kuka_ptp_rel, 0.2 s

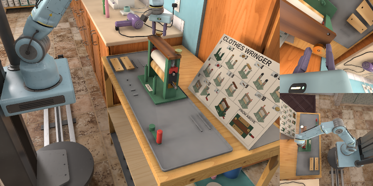R joints 16 33 23 91 -34 70 -53, 597 -9 251, 0 -1 -100, -71 70 -1, 41. Torso joints 521. Base. Camera 176 -967 644, 28 76 -58, 94 -34 1

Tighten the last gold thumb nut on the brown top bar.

PTP_REL {A1 4.05, A2 0.21, A3 4.78, A4 1.06, A5 -2.83, A6 -0.08, A7 -21.35}
